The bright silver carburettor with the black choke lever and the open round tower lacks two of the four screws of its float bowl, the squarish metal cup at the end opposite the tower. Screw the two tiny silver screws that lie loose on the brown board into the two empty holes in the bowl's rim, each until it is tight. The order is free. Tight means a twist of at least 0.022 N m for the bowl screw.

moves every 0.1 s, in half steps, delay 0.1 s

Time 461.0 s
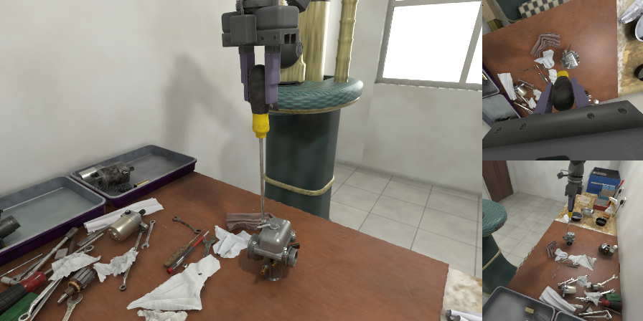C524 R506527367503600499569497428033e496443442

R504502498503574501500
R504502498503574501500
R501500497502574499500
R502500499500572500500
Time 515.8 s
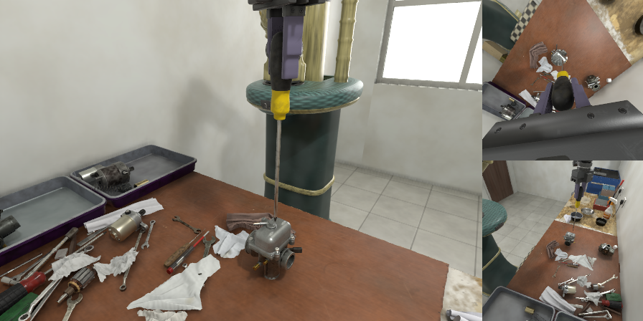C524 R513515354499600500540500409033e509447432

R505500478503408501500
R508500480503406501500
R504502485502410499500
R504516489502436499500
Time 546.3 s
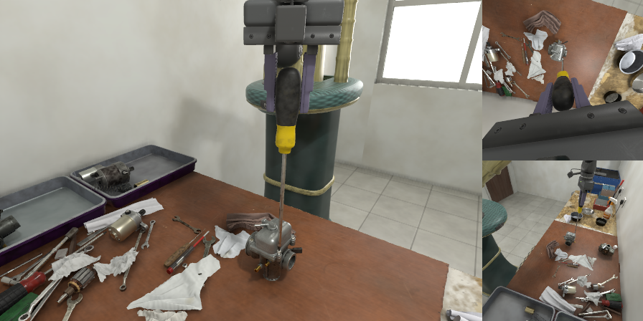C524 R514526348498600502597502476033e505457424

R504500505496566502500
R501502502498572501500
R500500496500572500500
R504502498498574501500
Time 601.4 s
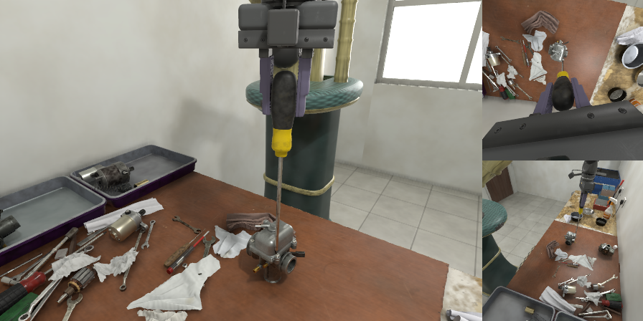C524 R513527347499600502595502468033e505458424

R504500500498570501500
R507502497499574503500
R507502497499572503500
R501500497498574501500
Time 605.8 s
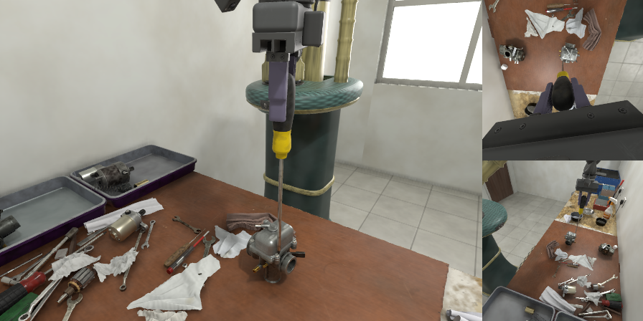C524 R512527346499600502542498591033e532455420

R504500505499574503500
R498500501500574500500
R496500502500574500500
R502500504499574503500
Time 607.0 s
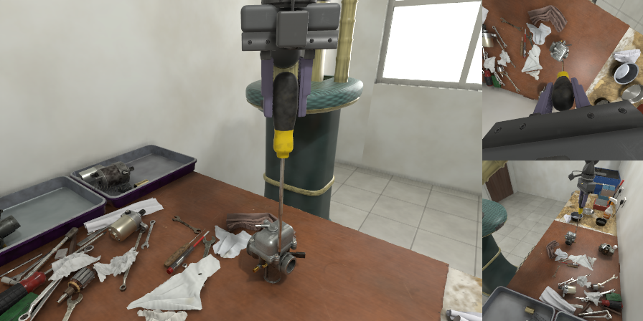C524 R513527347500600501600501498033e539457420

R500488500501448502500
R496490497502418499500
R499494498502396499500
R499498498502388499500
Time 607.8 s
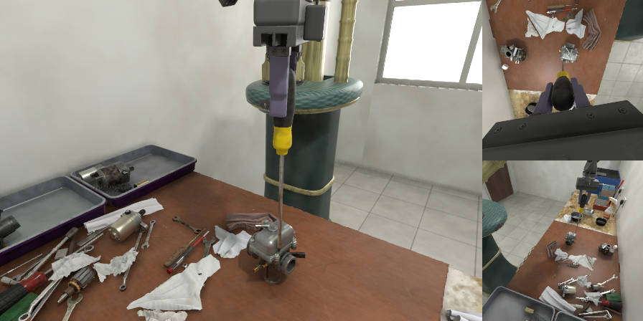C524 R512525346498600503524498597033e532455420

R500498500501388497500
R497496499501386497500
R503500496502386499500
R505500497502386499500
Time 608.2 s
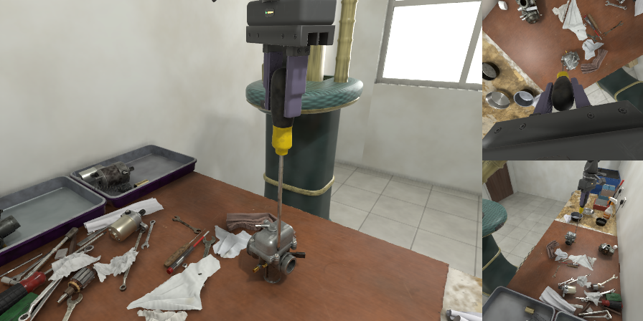C524 R512525345498600502442497582033e527455421

R505498496504384498500
R505498496504386498500
R503498501501386497500
R502498504501386497500
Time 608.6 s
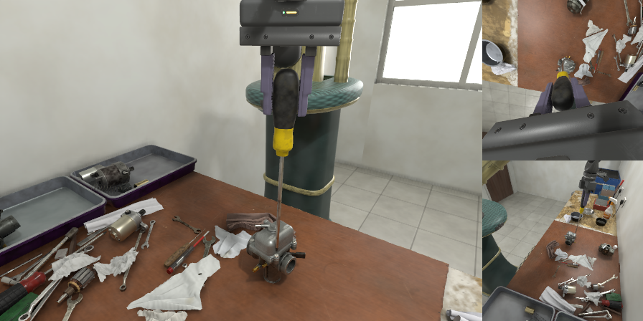C524 R513526344498600502400498509033e523456420

R507498501502384499500
R505498502502386499500
R506498504502386499500
R504498505502384499500
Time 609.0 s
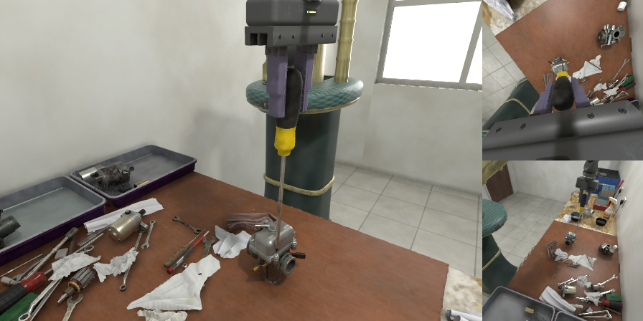C524 R514526344498600502422499437033e518456421

R503498505502386499500
R501500502504386498500
R496500502504388498500
R495500507501386497500
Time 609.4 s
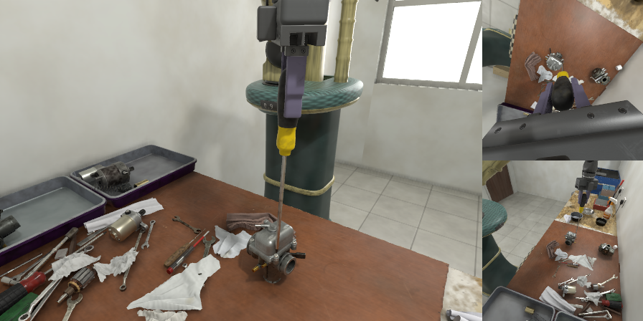C524 R515525345498600502510502401033e514456422

R497498508501386497500
R501496506502386499500
R498500505502390499500
R493500503501410497500
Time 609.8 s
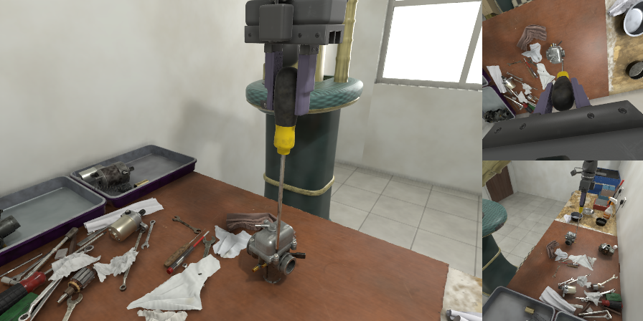C524 R514526346498600502582502443033e508457423

R492498502501436497500
R499498498502466499500
R501498502500488500500
hold
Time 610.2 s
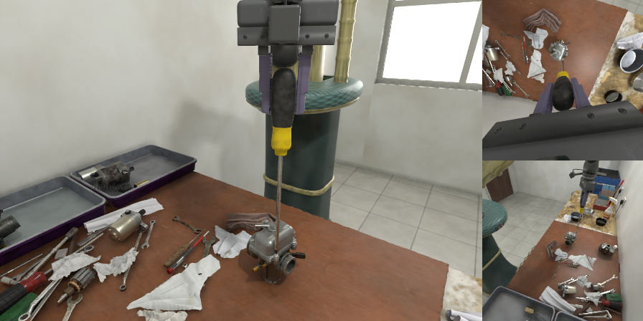C524 R513526346499600502598501480033e505459423

R500496504
R497500499
R494504501
R496506502501504502500
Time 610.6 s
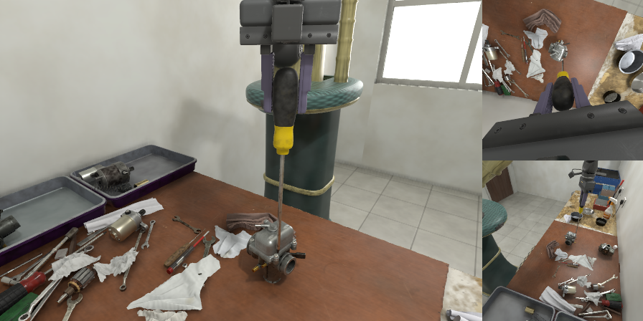C524 R513526347499600502598501481033e505458424

R500506500501516502500
R502506499500532500500
R505502502498550501500
R503502501498566501500
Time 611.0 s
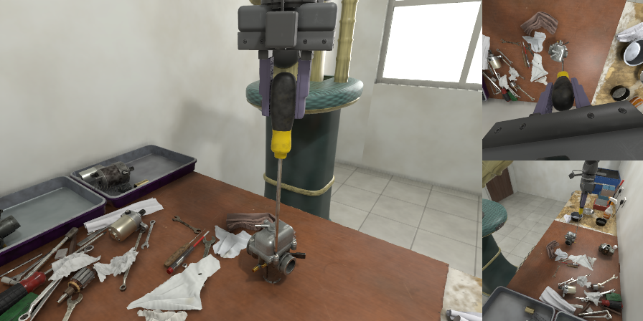C524 R513527347499600502593502464033e505458423

R504502500498572501500
R504500498498574501500
R503500501498568501500
R504500498501548502500
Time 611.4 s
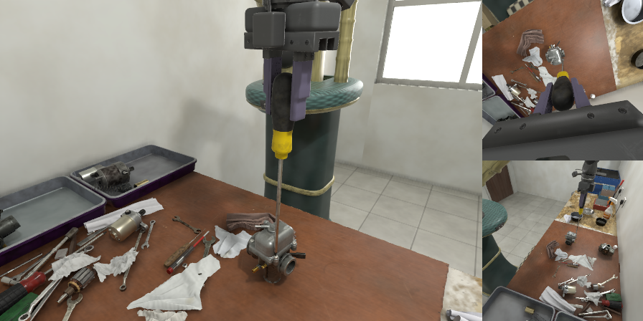C524 R513527347499600501560501420033e508456424

R503500496501532502500
R503500496501524502500
R501500502498524501500
R501500502498524501500
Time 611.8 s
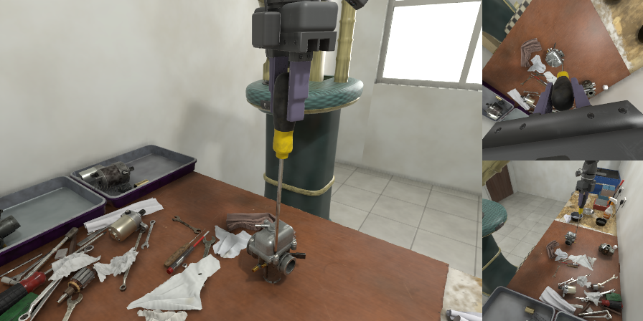C524 R514527346498600502539502408033e511456423

R499500498500524500500
R499500498500528500500
R498500496500544500500
R499500498498564501500
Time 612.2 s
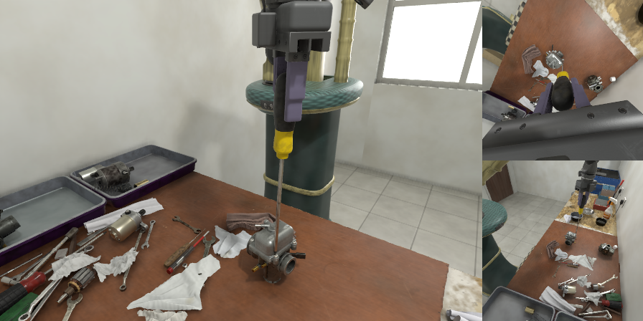C524 R514527346498600501517502402033e512456423

R500500496499572503500
R500500496499574503500
R496500500498574501500
R494500501498574501500
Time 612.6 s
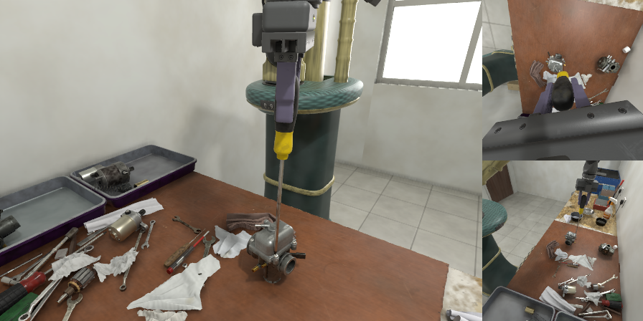C524 R514527345499600502464501407033e515456422

R499500498499574503500
R505500497500574504500
R502498499499572503500
R492500502497564499500
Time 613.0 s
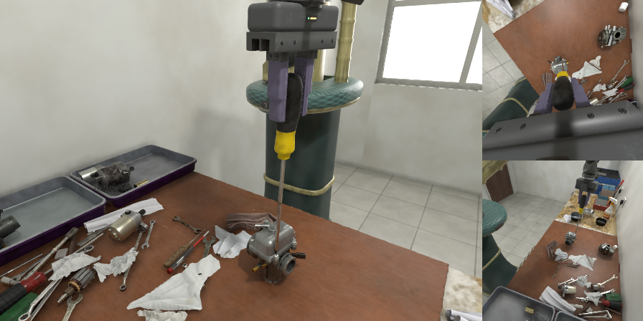C524 R514527345497600502420499441033e519456421

R489500501499544498500
R494500501500530500500
R499500498501524502500
R502500504499524503500
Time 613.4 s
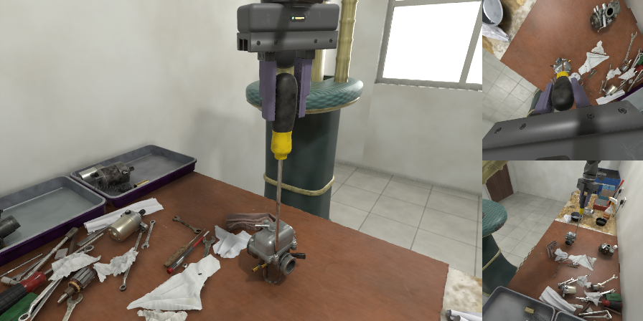C524 R513527345499600501405500467033e520456421

R502500504499524503500
R500500500501524502500
R502500499501530502500
R498500496501550502500
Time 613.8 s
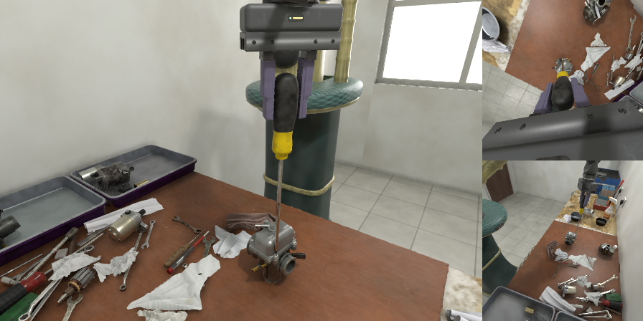C524 R513527345498600502401498488033e521455421

R499500503499566503500
R499500503499570503500
R501500502499572503500
R494500501500574500500
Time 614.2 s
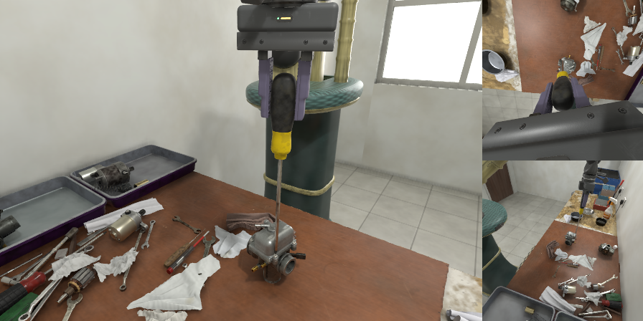C524 R512527345498600502407497537033e523456421

R494500501500574500500
R501500502499574503500
R499500503499574503500
R499500503499572503500
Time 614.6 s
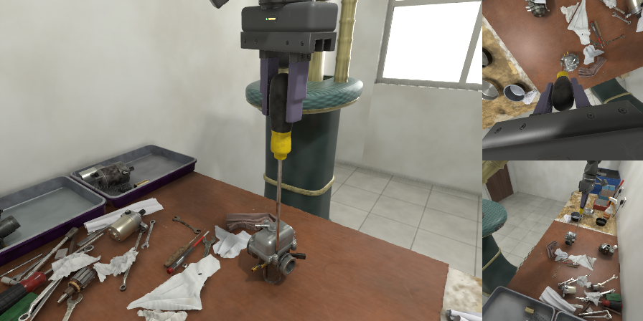C524 R512527345498600502442497581033e526456420

R496500506498572501500
R496500506498574501500
R500500504499576503500
R503500501499574503500
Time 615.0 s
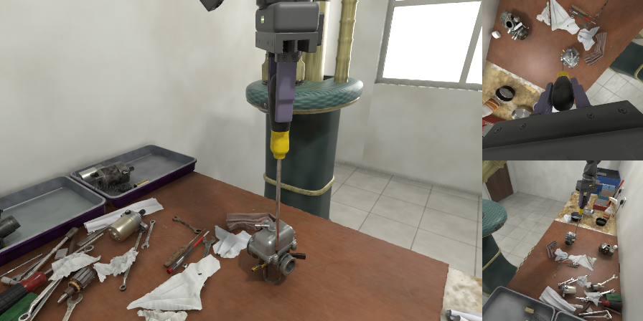C524 R511527346499600502487498599033e529455420

R499498503498574501500
R499498503498574501500
R497500504498574501500
R503502501499572503500
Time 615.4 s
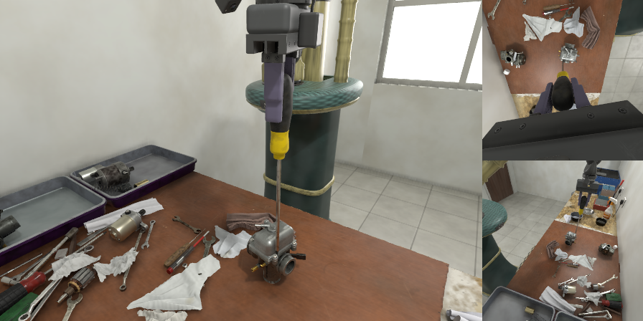C524 R511527346499600503549498587033e532456420

R506498504499572503500
R505500502499574503500
R499502503498574501500
R497502504498574501500
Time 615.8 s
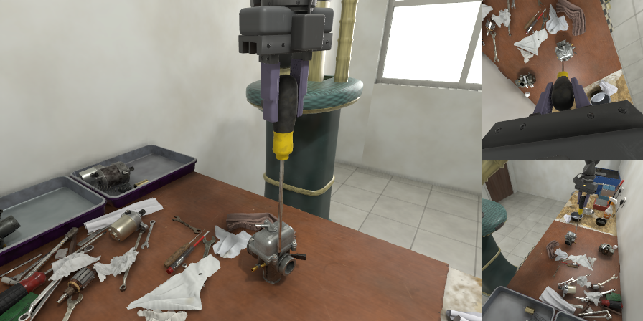C524 R513528347499600502584500555033e536456420

R499500503498570501500
R504500503499562503500
R502500499501540502500
R500500500501516502500
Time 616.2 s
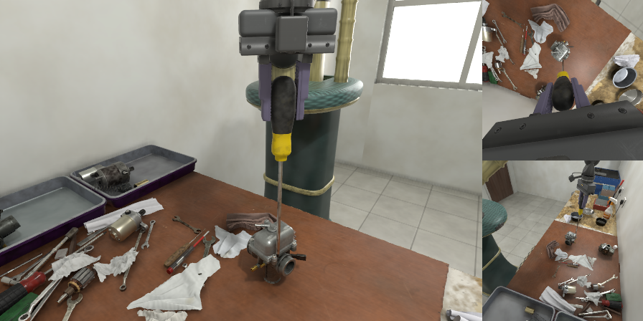C524 R513528347499600501600501501033e539457420

R498500501
R501498502
hold
hold
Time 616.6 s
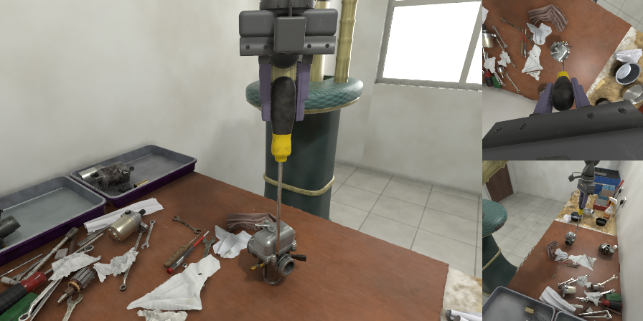C524 R513528347499600502600501497033e539457419

R500496500
R500492500
R502488499
R502486499
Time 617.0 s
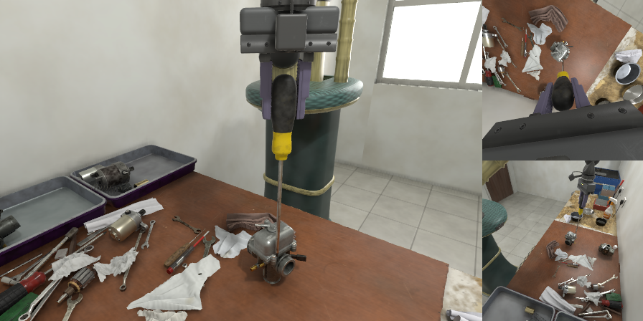C524 R513527347499600502600501498033e539457419

R500488500500484500500
R498492496502460499500
R498498496502432499500
R496500497501406497500
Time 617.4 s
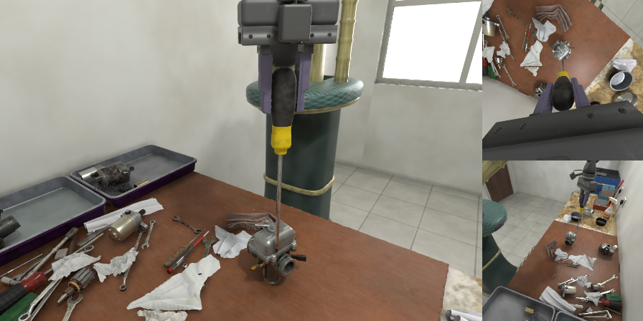C524 R512526346499600503598501519033e538457419

R495498498501392497500
R495498498501386497500
R500500496502384499500
R500498496502384499500
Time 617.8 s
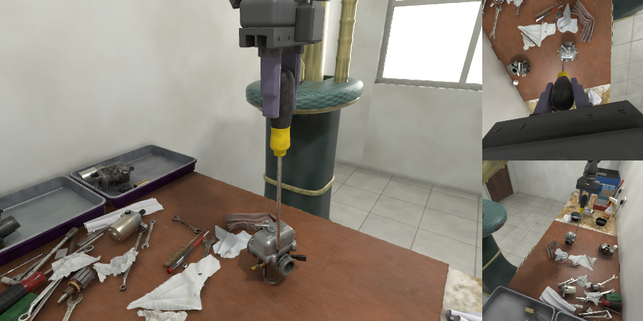C524 R512526346499600502563499578033e533456420

R496498497501386497500
R494498492503386496500
R500498496502386499500
R505500496502386499500
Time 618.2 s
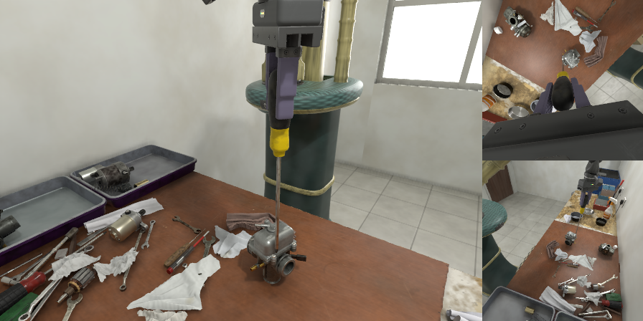C524 R511526344498600503469497595033e528457419

R503498501501386497500
R505496502501386497500
R506498499502386499500
R501500493504386498500
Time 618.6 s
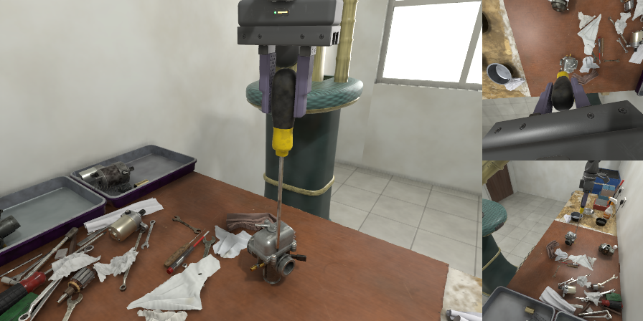C524 R513525344498600502407497537033e524457420

R503500496504388498500
R500498504501388497500
R503496505501386497500
R507498505502384499500
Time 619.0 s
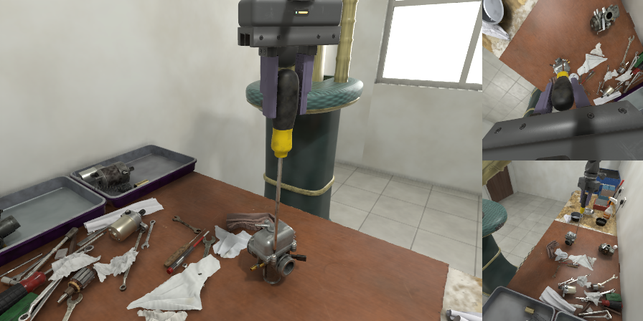C524 R513526344498600502411499454033e520457420

R506500504502386499500
R502498508501386497500
R499498512501386497500
R500496509501384497500
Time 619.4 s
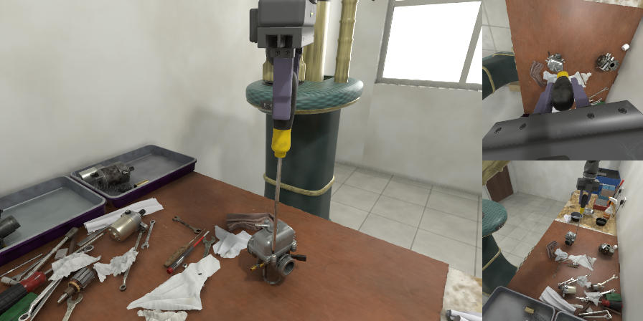C524 R513526345499600501478501403033e515457422

R503500505502384499500
R502500504502386499500
R500498504502386499500
R496498506502386499500
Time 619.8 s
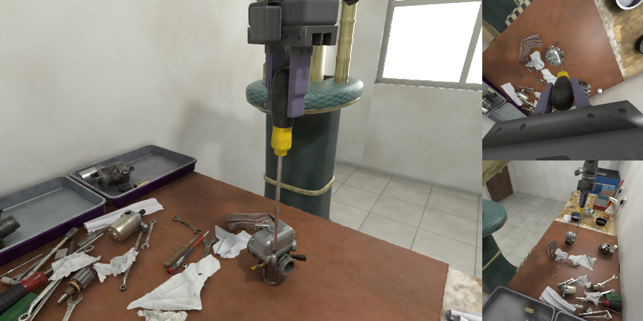C524 R513526346499600501561502421033e510457423

R495500504502402499500
R490498503501424497500
R494498501501454497500
R497498499502482499500
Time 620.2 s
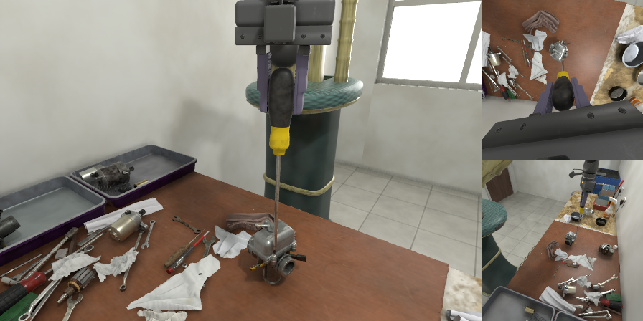C524 R512525347499600502597501475033e505458423

hold
R504498500
R502498504498500501500
R496502502
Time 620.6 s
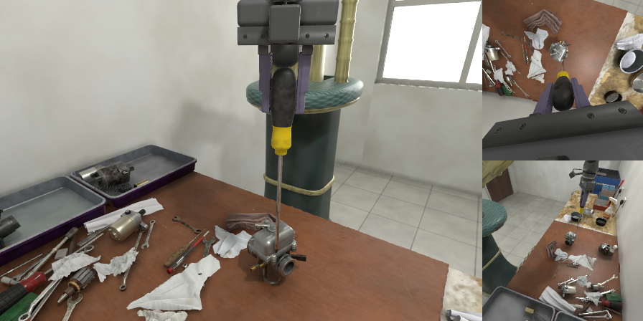C524 R513526346499600502598501480033e505459423

R493502503
R495504504
R498504501
R500504500500508500500
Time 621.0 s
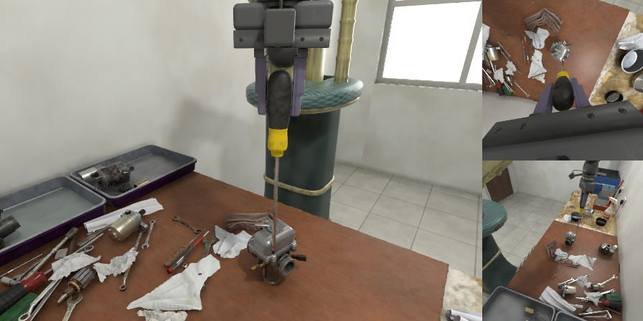C524 R511527347499600502598501480033e504459424

R502502499500518500500
R504502498500534500500
R505502502498552501500
R505502502498562501500
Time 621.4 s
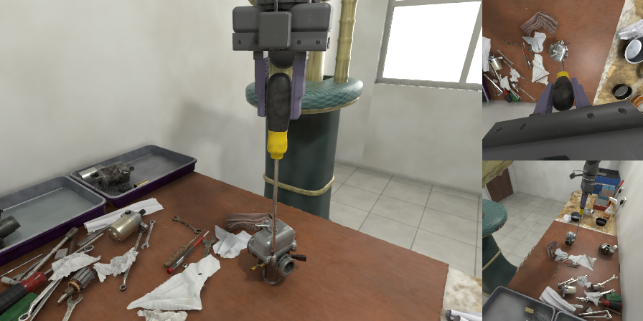C524 R511527346499600502592501461033e505459423

R506500499501564502500
R505502496501554502500
R506502495501536502500
R502500499500524500500
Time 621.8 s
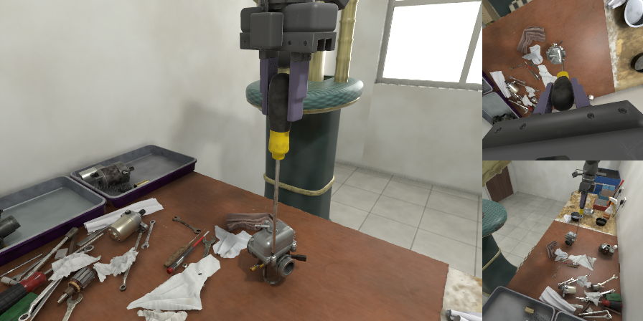C524 R512527346499600502567502426033e508457423

R502500499500522500500
R504500500498522501500
R503500501498520501500
R497500499499532498500
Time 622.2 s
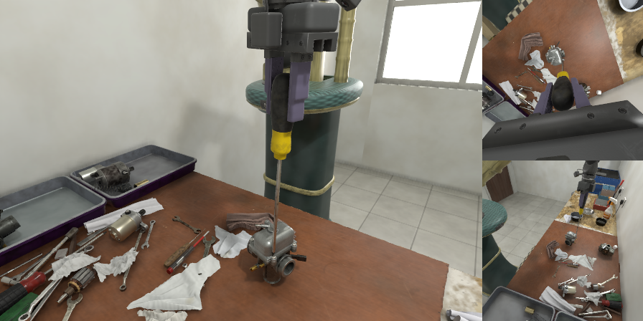C524 R513527346498600502553503416033e510457423

R495500498499550498500
R499500498498562501500
R501498497499564503500
R505498497499564503500
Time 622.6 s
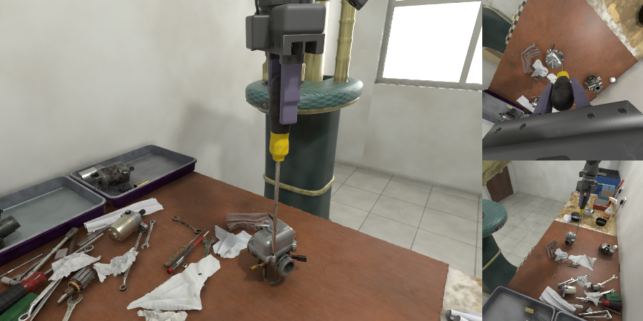C524 R513528345499600502517502401033e511457422

R505500497499564503500
R496502497500566500500
R494502496500566500500
R498502501499566503500
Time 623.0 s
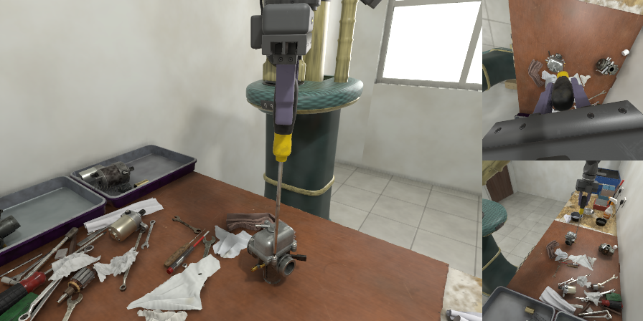C524 R513528345499600501468501405033e515457422

R498502501499564503500
R496502497501554502500
R499500498501536502500
R497500499501524502500
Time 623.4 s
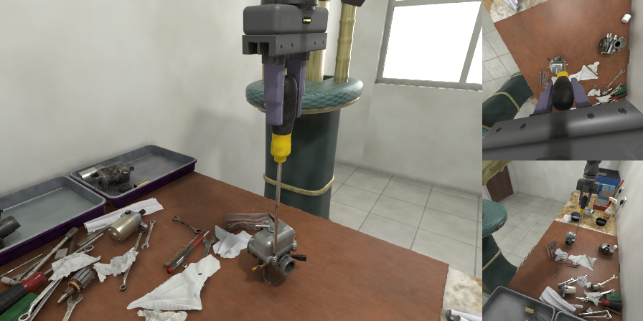C524 R513528344499600502431501428033e517457421

R498500501501520502500
R502500499501520502500
R504500498501520502500
R505500502499532503500
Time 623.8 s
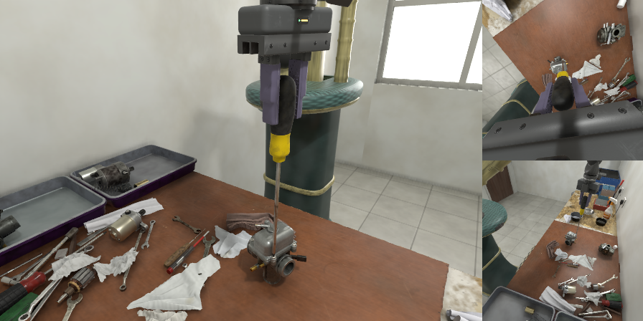C524 R512528344498600502420500440033e518457421

R499500503498552501500
R496500497500562500500
R496500497500564500500
R495500498500554500500
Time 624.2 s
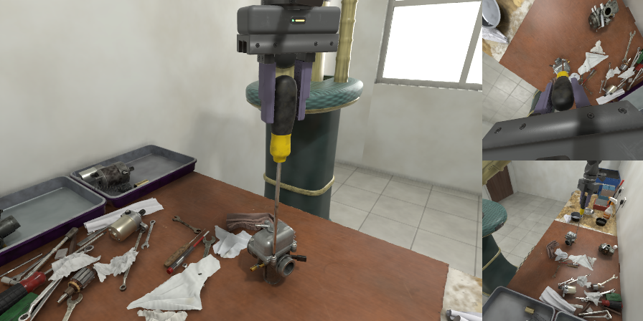C524 R512528343498600502403498475033e520457420

R496500500500536500500
R496500500500524500500
R496500502500520500500
R504500503499520503500
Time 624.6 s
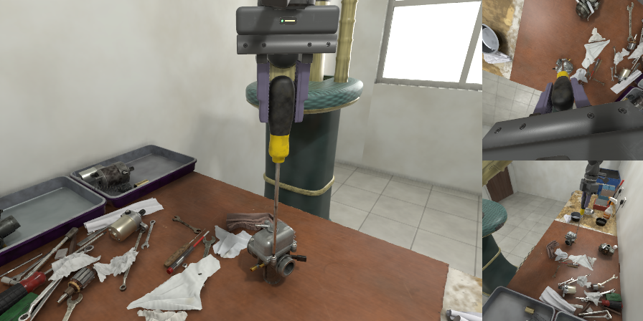C524 R511528343499600502400498502033e521458419

R504500503499522503500
R496500500500534500500
R496500500500550500500
R494500501500562500500
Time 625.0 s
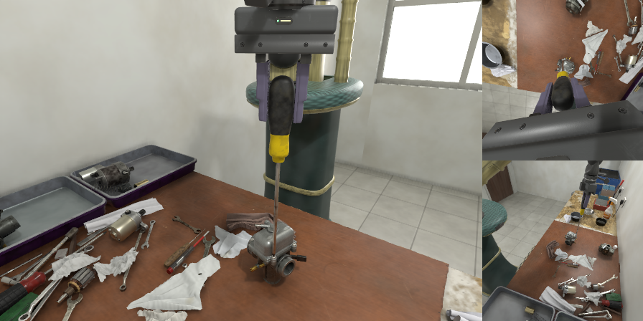C524 R511528343498600502403498525033e522457420

R499500503499564503500
R500500504499554503500
R498500501501536502500
R495500503500524500500
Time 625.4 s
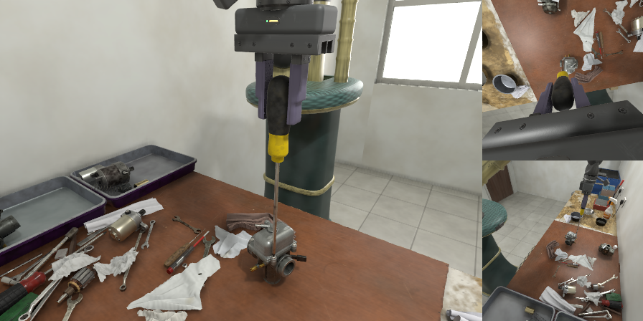C524 R511528344498600502423497563033e524457420

R497500504500520500500
R501500502501520502500
R501500502501522502500
R501500502501534502500
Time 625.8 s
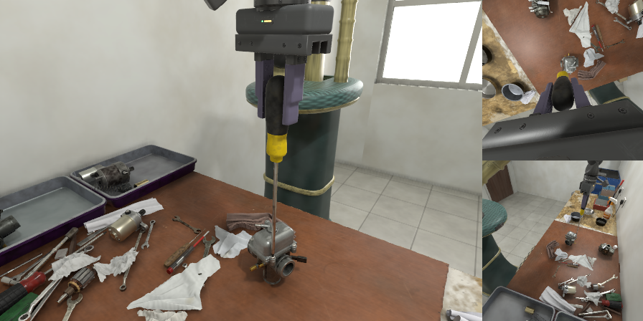C524 R511528344498600502434497575033e525457420

R497500504500550500500
R497500504500550500500
R504498498500490500500
R505498497
